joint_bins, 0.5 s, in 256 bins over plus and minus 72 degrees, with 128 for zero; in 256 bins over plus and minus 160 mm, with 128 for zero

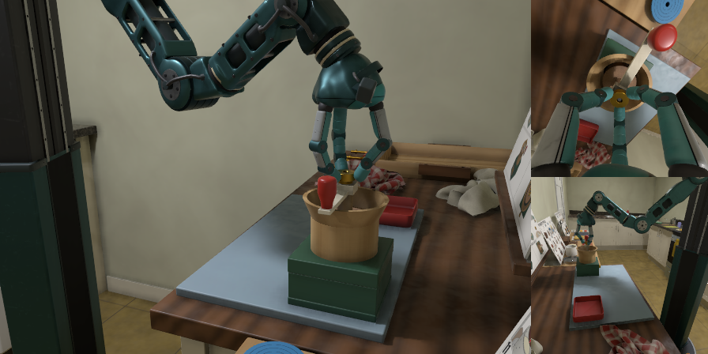R joints 39 36 88 9 -84 168, 509 -326 212, 1 0 -100, -91 42 -1, 25, tips 0 -20 152, 18 10 152, -19 11 154. Torso joints 825. Base. Camera 411 -966 380, -3 96 -27, 100 2 -2

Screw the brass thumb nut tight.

128 128 128 128 128 128 66 128 121 129 134 132 129 124 131 128 128 128 128 128
